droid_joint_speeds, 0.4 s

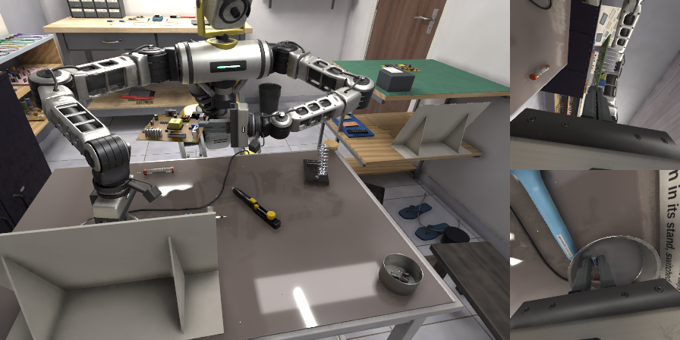R joints 92 56 -100 85 -92 85 -43, 487 -357 749, -3 -9 -100, 95 -30 0, 15. L joints 81 30 -98 111 8 23 -23, 314 -128 899, -26 -97 0, -1 0 100, 1. Torso joints 241. Base. Camera 1014 -243 1242, -77 29 -57, 34 94 3

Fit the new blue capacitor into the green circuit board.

[0.01, 0.01, 0.01, -0.01, 0.01, 0.01, -0.02, 1.00, 0.00, 0.00, 0.00, 0.00, 0.00, 0.00, 0.00, 1.00, 0.000, 0.000, 0.000, 0.000]
